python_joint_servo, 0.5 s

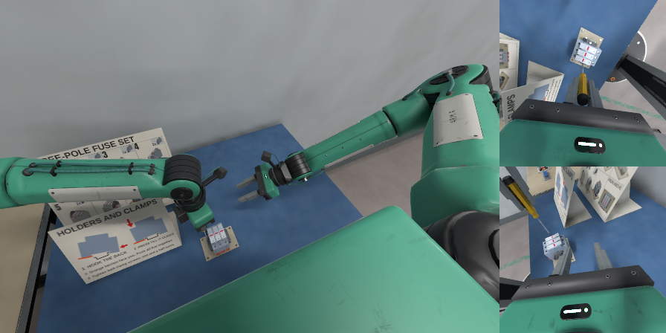R joints 94 58 -138 119 -145 -10 -152, 465 -151 152, 22 83 -50, 97 -26 -1, 44. L joints 88 18 -102 121 82 -81 27, 388 0 201, -1 3 -100, -97 -23 0, 18. Torso joints 737. Base. Camera 126 -33 723, 58 -26 -77, -40 -92 0
right.servo_j([1.638, 1.005, -2.402, 2.079, -2.527, -0.174, -2.649])
right.gripper.move(0.044)
left.servo_j([1.530, 0.312, -1.784, 2.114, 1.432, -1.420, 0.478])
left.gripper.move(0.018)
torso.move(0.737)
base.move(0.000, 0.000, 0.000)

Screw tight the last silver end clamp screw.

right.servo_j([1.631, 1.003, -2.399, 2.074, -2.526, -0.176, -2.651])
left.servo_j([1.536, 0.309, -1.809, 2.111, 1.421, -1.395, 0.180])
left.gripper.move(0.000)
torso.move(0.739)
